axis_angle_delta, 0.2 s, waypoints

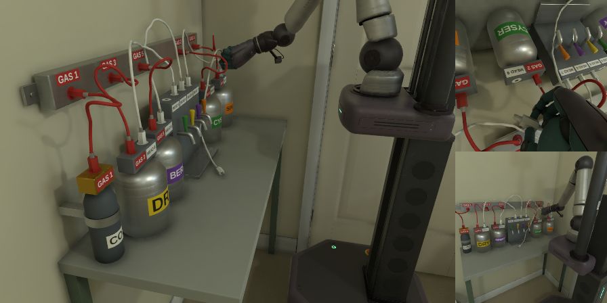R 577 -146 314, 91 -41 4, 33 67 -66, 3, tips 18 33 106, 18 59 108, 6 45 62, -10 44 56, -22 42 51. Base. Camera 250 1084 508, 22 -88 -41, -97 -24 0

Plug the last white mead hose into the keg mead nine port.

position: 0.6 0.6 -0.6; rotation: 0.73 0.22 0.65 13.1; gripper: 0.0; thumb: 0.2 1.0 -0.5; index: 0.2 -1.0 -0.4; middle: 0.0 0.0 0.0; ring: 0.0 0.0 0.0; little: 0.1 0.0 0.0
base: 0.0 0.1 0.0
